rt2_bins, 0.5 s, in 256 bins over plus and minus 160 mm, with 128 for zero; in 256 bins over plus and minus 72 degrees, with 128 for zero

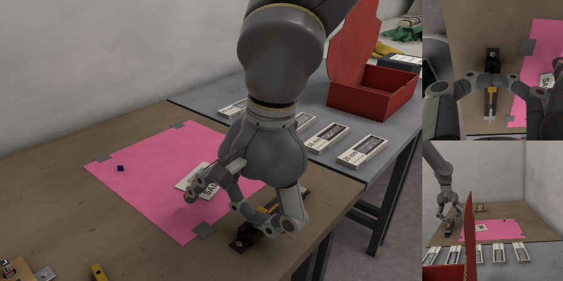R 479 234 26, 6 -1 -100, 99 -15 6, 0, tips 0 -11 157, 30 107 170, 0 6 159, -30 114 165. Base. Camera 316 577 379, 50 -71 -49, -82 -57 0

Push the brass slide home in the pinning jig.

0 128 134 138 128 128 128 185 128 100 135 128 144 117 128 165 139 128 137 121 128 128 128
